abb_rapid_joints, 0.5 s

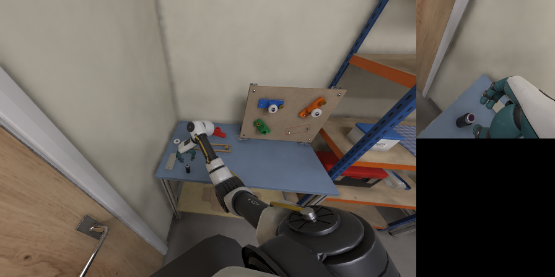R joints 35 8 78 42 -97 -61, 551 -190 938, 0 0 -100, 36 93 0, 35, tips 15 22 124, 23 72 125, 6 72 125, -10 40 66, -21 39 60. Torso joints 434. Base. Head -30 42. Camera 66 -45 1544, 64 -37 -67, -50 -87 0
MoveAbsJ [35.4,7.9,77.8,41.9,-97.5,-60.8], vmax, fine, tool0;
g_MoveTo 35.1;
Set_thumb [14.8,22.1,124.1];
Set_index [23.3,72.4,124.8];
Set_middle [6.1,72.0,125.0];
Set_ring [-9.8,40.2,66.2];
Set_little [-21.3,39.2,59.8];
Set_torso [434.2];
Set_base [0.0,0.0,0.0];
Set_head [-29.9,41.9];

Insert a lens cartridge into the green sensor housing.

MoveAbsJ [35.0,7.3,74.8,41.2,-94.9,-62.9], vmax, fine, tool0;
g_MoveTo 35.3;
Set_thumb [14.8,21.8,124.2];
Set_ring [-9.9,40.2,66.3];
Set_little [-21.0,39.2,59.8];
